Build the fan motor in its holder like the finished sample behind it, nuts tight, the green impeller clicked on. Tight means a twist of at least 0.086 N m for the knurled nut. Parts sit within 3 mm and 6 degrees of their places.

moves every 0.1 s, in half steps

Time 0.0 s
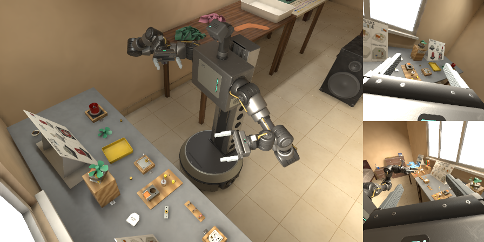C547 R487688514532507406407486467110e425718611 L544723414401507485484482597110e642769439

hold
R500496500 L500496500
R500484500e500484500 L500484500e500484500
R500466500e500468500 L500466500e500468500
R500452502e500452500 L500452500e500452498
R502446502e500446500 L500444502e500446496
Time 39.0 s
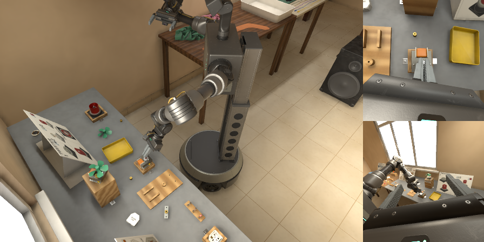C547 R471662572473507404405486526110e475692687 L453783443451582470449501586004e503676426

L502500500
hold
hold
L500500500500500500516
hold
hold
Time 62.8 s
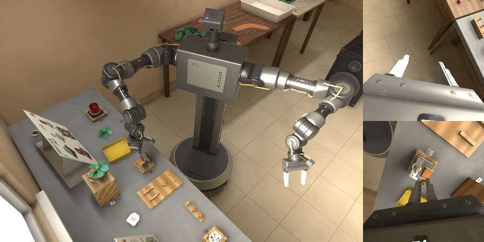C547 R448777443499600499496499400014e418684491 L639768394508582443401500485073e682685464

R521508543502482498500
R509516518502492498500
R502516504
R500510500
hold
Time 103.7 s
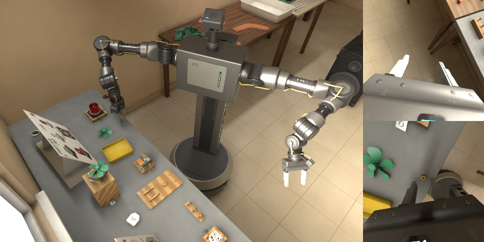C547 R404794525500600500520500598034e387698577 L639768394508582443401500485073e682685464

R498538500500498500500
R498546500e500520492
R498538500e500520492
R500524502e500512494
hold
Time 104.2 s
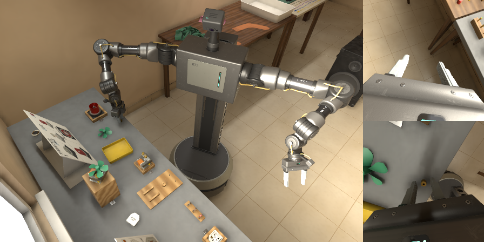C547 R403802525500600500519499598034e386701574 L639768394508582443401500485073e682685464

hold
R500498498498500500466
R500500500
R500500500
hold
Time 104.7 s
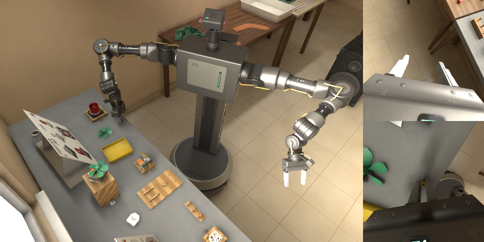C547 R403803525500600500519500598014e387701575 L639768394508582443401500485073e682685464

hold
hold
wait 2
R504478494500494500500
R510456484500484500500
R525442461500456500500
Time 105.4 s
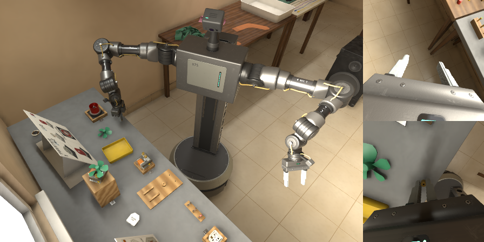C547 R404799524500600499514501599013e387700575 L639768394508582443401500485073e682685464

R540440437502428500500
R552444417502408500500e493470400
R555450411502404500500e497464388
R557452410500402500500
R556454414500402500500
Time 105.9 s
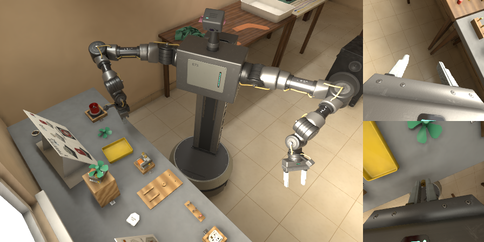C547 R415786507500600500451500587013e386693552 L639768394508582443401500485073e682685464

R556456414500400500500e521460389
R557460412500400500500e529448389
R557466410500400500500e537450391
R555472411500402498500e541464401
R555478411500400498500
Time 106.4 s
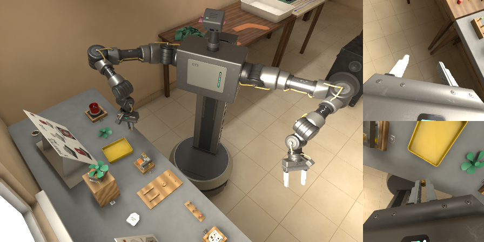C547 R430776483500600501401500512013e394683525 L639768394508582443401500485073e682685464

R555482411500400498500
R556488414500402500500
R557492412498400500500
R557498412498398500500e562488418
R557500412500400500500e568486420
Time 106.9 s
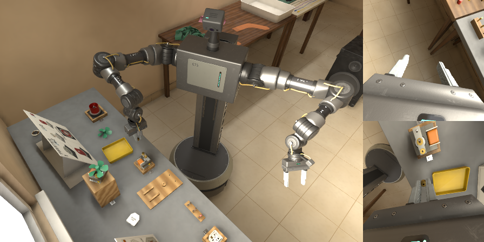C547 R445773461500600500427500432013e408680503 L639768394508582443401500485073e682685464

R557502412500400500500e574488422
R554504413500402498500
R548516423498414498500
R538524439498430500500
R523528465498456500500
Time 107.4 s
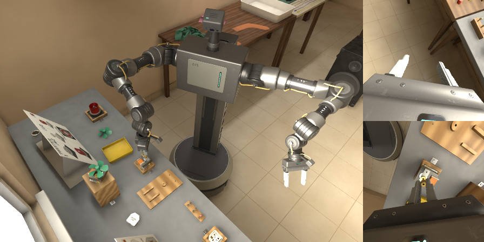C547 R457776442500600501495501400013e425679486 L639768394508582443401500485073e682685464

R508524486
R500516498500496500500
R498508502
R500502500
hold
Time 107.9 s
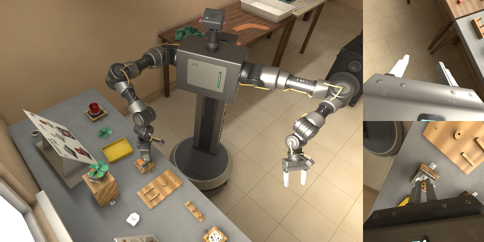C547 R458780440500600501503501400013e428682484 L639768394508582443401500485073e682685464

hold
hold
hold
R500512500
R502524500
R504528500
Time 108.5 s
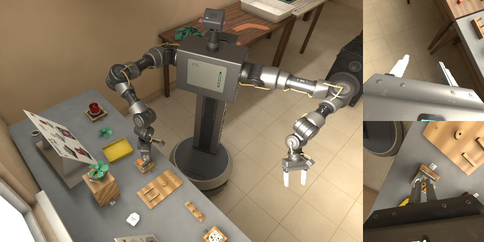C547 R459782440500600501503501400013e428683483 L639768394508582443401500485073e682685464

R502520500
R500510500
hold
hold
hold
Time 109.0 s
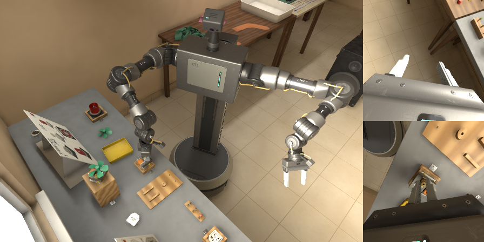C547 R459784440500600501503501400013e428685483 L639768395508582443401500485073e682685464

R500502500500548500500
R500502500498598500500
R500502500498626500500
R498502500500628500500
R498502500500628498500e492522504
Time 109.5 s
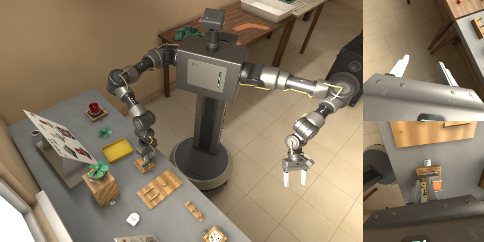C547 R459784439500600500427500431013e426690484 L639768394508582443401500485073e682685464

R498502500500630500500e496514502
R498502500500630500500e500504500
R498502500500628500500e498500502
R498502500500628500500
R498502500500628500500e500502500
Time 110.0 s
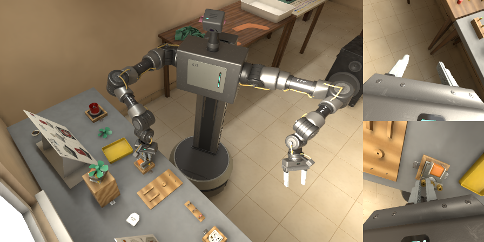C547 R459784439500600500403500523013e425692484 L639768395508582443401500485073e682686464

R500502502500628500500e496500502
R500502502500628500500e500494500
R500502502500628500500
R500502502500628500500e500500500
R500502502500630500500e500502500
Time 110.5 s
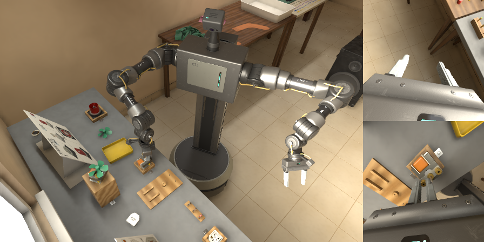C547 R458784440500600499488501599013e425692484 L639768394508582443401500485073e682685464

R500502502500628498500e502492500
R500502502500628498500
R500502502500628500500e500498500
R502502500500630500500e502504498
R502502500500628500500e506492496
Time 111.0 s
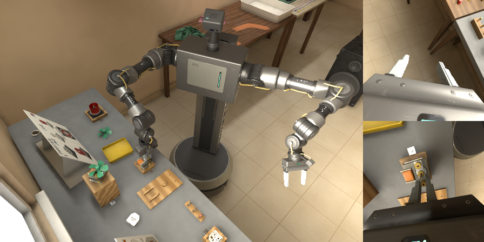C547 R459784440499600500583501556013e425691484 L639768395508582443401500485073e682685464

R502502500500628500500
R502502500500620500511e498510500
R500502500500578498500
R500502500500534498500
hold
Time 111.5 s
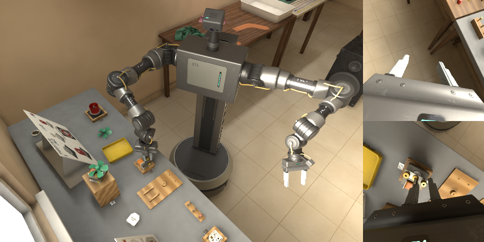C547 R459785440500600500600500491024e425693484 L639768394508582443401500485073e682685464

hold
hold
R500484500500450500500
R500468500500402500500
R500460500500374500500e506446502
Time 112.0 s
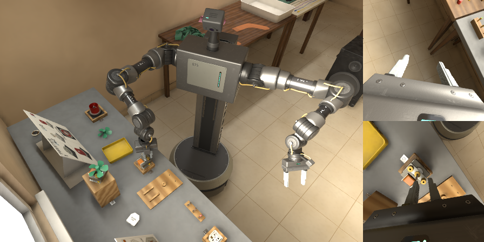C547 R459782440500600500598500522024e425690485 L639768394508582443401500485073e682685464

R500466500500372500500e508448502
R500478500500370500500e510456500
R500490500500372500500e508468500
R500500500500372500500e510474498
R500500500500372500500
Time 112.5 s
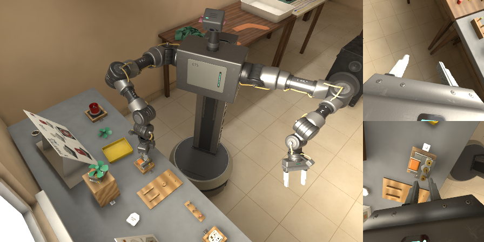C547 R459777440500600500514500599024e427680485 L639768394508582443401500485073e682685464

R500500500500374500500
R500500500500372500500e516472496
R500500500500372500500e508486498
R498498500500372500500
R498500500500372500500e498500502
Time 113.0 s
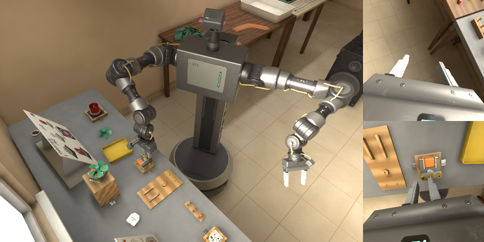C547 R459777440500600500419500558024e430675484 L639768394508582443401500485073e682685464

R498500500500372500500
R500500500500372500500e496504502
R500498500500372500500
R500500500500372500500e496502502
R500502500500372500500e498502500
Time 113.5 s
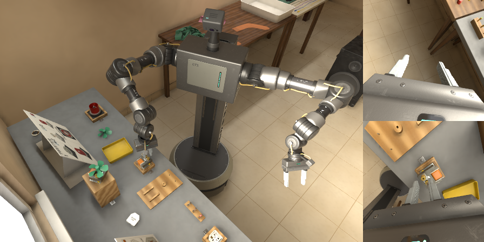C547 R459777440500600500411500454024e430675484 L639768394508582443401500485073e682685464

R500516500500372498500e496516498
R500528500500372498500e496524496
R500538502500372500500e498530494
R500534500500380500476e498530494
R500524500500418500500e498524496
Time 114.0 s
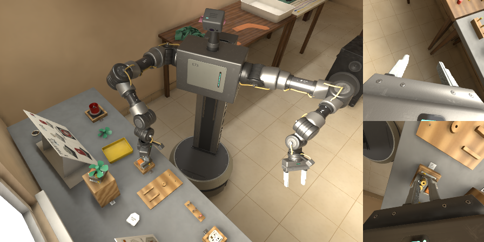C547 R459784440500600500489500401022e430681483 L639768394508582443401500485073e682685464

hold
hold
R498502500500508500500
R498502500500550500500
R498502500500596500500
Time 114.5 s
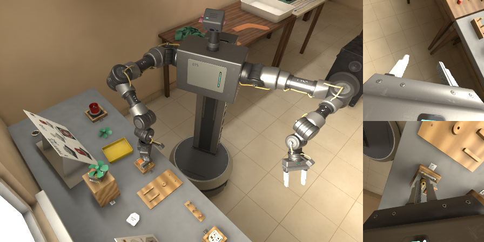C547 R459784440500600500492500400013e429682483 L639768394508582443401500485073e682685464

R498502500500624500500
R500502500500630500500
R500502500500630500500
R500502500500630500500
R500502500500630500500e492522504
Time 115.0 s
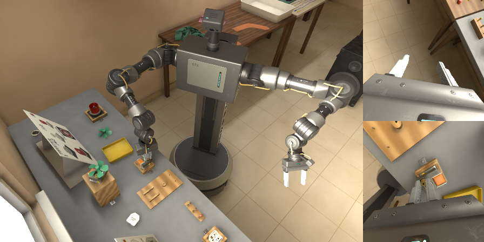C547 R459784440500600500405500469013e426690484 L639768394508582443401500485073e682685464

R500502500500630500500e496510502
R500502500500630500500e500502500
R500502500500632500500
R500502500500632500500e500502500
R500502500500632500500e500500500
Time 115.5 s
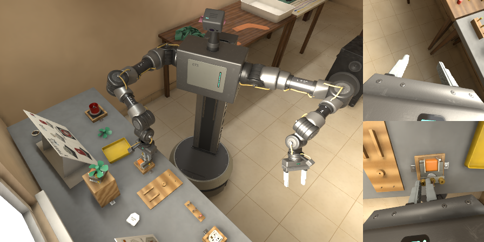C547 R459784440500600500430500572013e425692484 L639768394508582443401500485073e682685464

R500502500500630500500e504494498
R500502500502628500500e502502498
R500502500502630500500e502498498
R500502500500628500500
R500502500500630500500e500502500
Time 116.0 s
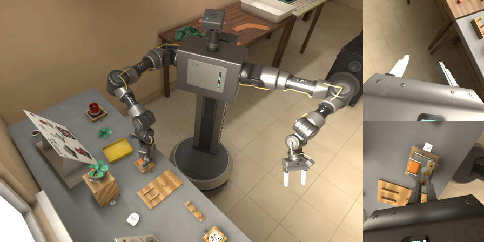C547 R459784440500600500521500598013e425691484 L639768394508582443401500485073e682685464

R500502500500630500500e500504500
R500502500500630500500e500494500
R500502500500630500500e500504500
R500502500500628500500e502498498
R500502500500620500511e498502500
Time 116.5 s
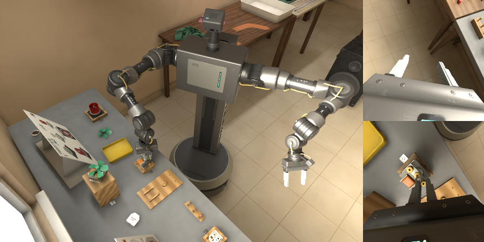C547 R459784440500600500599500514013e425691484 L639768394508582443401500485073e682685464

R500502500500578500500
R500502500500534500500
hold
hold
hold
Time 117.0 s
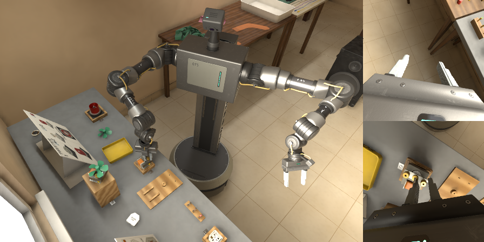C547 R459785440500600500599500489024e425692484 L639768394508582443401500485073e682685464

hold
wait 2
R498484500500452500500
R498468500500402500500e504456502
R500460500500376500500e508442502
R502466502500372500500
